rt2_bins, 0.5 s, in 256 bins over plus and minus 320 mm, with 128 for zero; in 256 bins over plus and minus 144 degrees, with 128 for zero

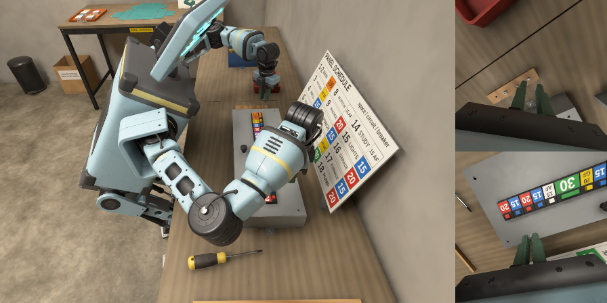R 443 -425 985, 1 1 -100, 32 95 1, 8. L 544 98 925, 0 1 -100, 53 -85 -1, 20. Base. Camera 160 -884 1565, 15 72 -68, 97 -23 -2

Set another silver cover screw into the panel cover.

0 128 100 124 128 128 148 255 128 128 128 128 128 128 209 128 128 128
